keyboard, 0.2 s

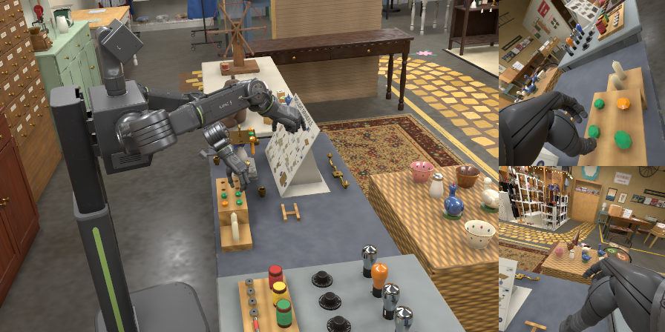R 80 563 1313, 5 87 48, 99 0 -11, 53, tips 12 -5 104, 12 84 105, 5 37 62, -8 34 55, -18 33 50. L -98 840 1467, 0 100 0, -77 0 64, 33, tips 13 -17 104, 20 -62 105, 5 -62 105, -9 -34 56, -18 -32 50. Base. Camera 961, -3 46 89, 100 7 0

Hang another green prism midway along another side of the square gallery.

L> a1 f12
